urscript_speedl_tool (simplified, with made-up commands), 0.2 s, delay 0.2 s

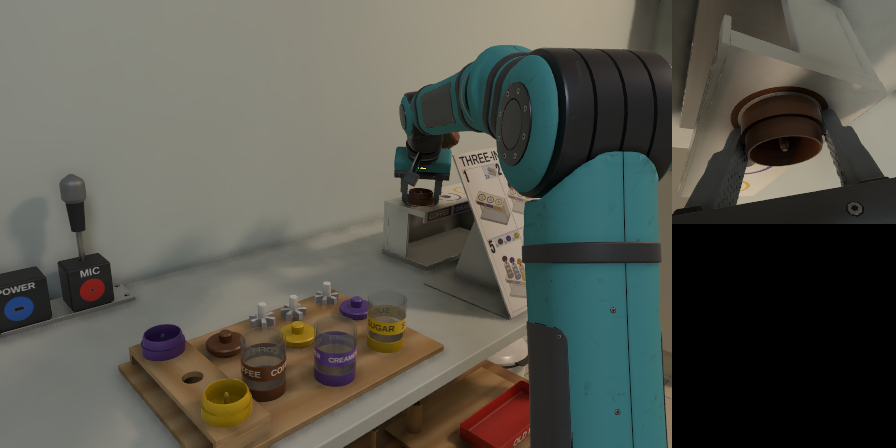R 190 288 1104, 10 85 52, -98 0 18, 56. Camera 1249, 1 31 95, 100 -2 0

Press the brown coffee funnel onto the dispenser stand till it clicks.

speedl(in_tool([0.000, 0.001, 0.000, 0.00, 0.00, 0.00]), a=5)
rq_move(147)
